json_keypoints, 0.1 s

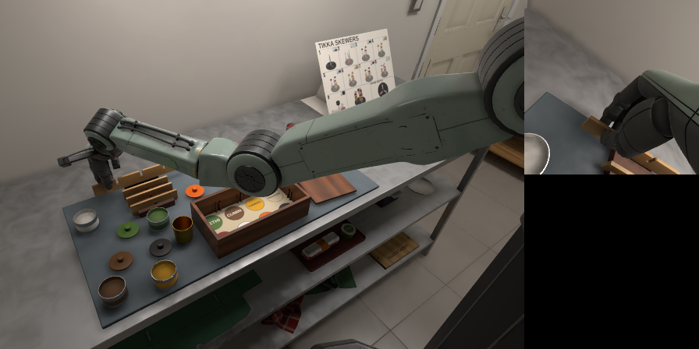R 869 -54 74, 0 0 -100, 82 -58 0, 0, tips 19 46 148, 31 65 150, 7 66 150, -13 48 74. Base. Camera 255 468 704, 24 -73 -64, -93 -35 5
{"arm": {"points": [868.8, -54.1, 193.9, 861.2, -47.9, 73.8, 877.6, -59.5, 73.9], "thumb": [19.4, 46.0, 148.0], "index": [31.5, 64.7, 149.9], "middle": [7.5, 65.7, 149.8], "ring": [-13.5, 48.3, 74.0]}, "base": [0.0, 0.0, 0.000]}

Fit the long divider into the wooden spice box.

{"arm": {"points": [850.5, -54.8, 215.0, 842.5, -49.1, 95.0, 858.8, -60.7, 95.0], "thumb": [22.4, 69.3, 138.6], "index": [28.5, 53.2, 145.2], "middle": [6.9, 54.2, 143.9], "ring": [-13.5, 48.8, 72.0]}}
